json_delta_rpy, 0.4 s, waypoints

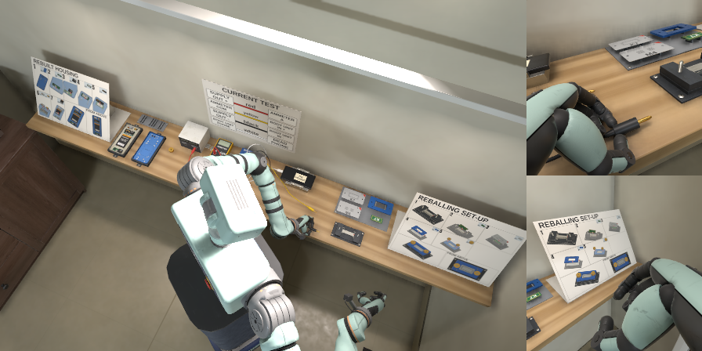R 345 -326 264, 39 57 -72, 86 -51 5, 14, tips 14 21 90, 14 58 92, 6 36 63. L 394 20 -5, 34 -48 -81, -82 -58 0, 5, tips 15 -26 90, 15 -51 91, 5 -36 63. Base. Camera -114 -357 1592, 26 39 -88, 85 -53 1

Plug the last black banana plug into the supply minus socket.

{"right": {"position": {"x": 0.8, "y": -0.4, "z": -0.5}, "grip": 0.18, "thumb": {"thumb_x": 0.1, "thumb_y": 0.1, "thumb_z": 0.0}, "index": {"index_x": 0.1, "index_y": 0.0, "index_z": 0.6}, "middle": {"middle_x": 0.0, "middle_y": 0.0, "middle_z": 0.1}}, "left": {"position": {"x": -3.7, "y": 3.5, "z": 15.5}, "rotation": {"roll": 0.0, "pitch": 0.1, "yaw": 0.0}, "grip": 0.05, "thumb": {"thumb_x": -0.7, "thumb_y": -0.8, "thumb_z": 0.6}, "index": {"index_x": -0.1, "index_y": 3.3, "index_z": 1.0}, "middle": {"middle_x": 0.0, "middle_y": -0.1, "middle_z": 0.2}}, "base": {"forward": 0.3, "left": -0.7, "turn_left": -0.1}}
